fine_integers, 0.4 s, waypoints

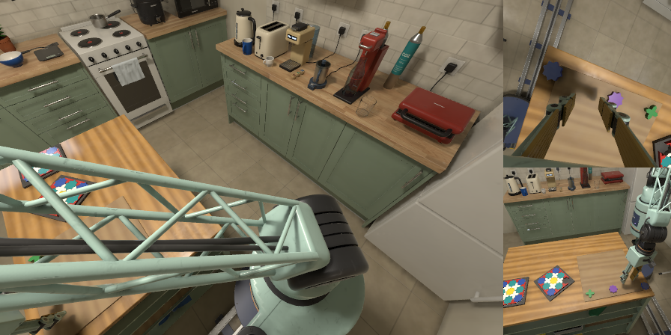R 459 616 72, 16 1 -99, 96 23 16, 61. Base. Camera 34 161 821, 43 -40 -81, -68 -73 0
45868,61621,7200,18732,23623,1586,6126,0,0,0

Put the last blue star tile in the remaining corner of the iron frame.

37342,64556,6645,18459,23654,1776,6126,0,7,1
